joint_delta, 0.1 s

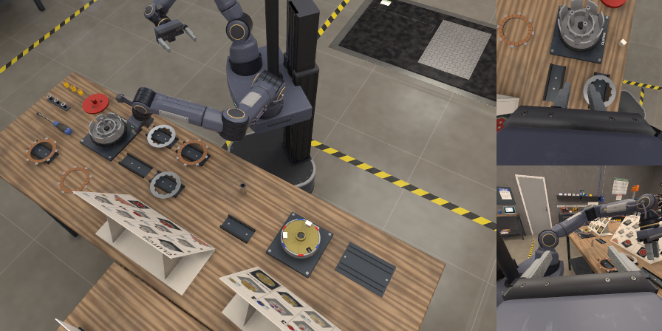R joints 24 19 25 109 53 88 53, 344 -58 283, -31 95 -7, 94 32 9, 110. L joints 42 53 81 78 117 -74 -14, 598 208 165, 32 -32 -89, -71 -71 0, 33. Torso joints 524. Base. Camera 399 1272 1329, -11 -54 -84, -95 30 -7

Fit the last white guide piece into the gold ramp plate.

R500499500501500501500500 L387530459441494440456500 B500500500
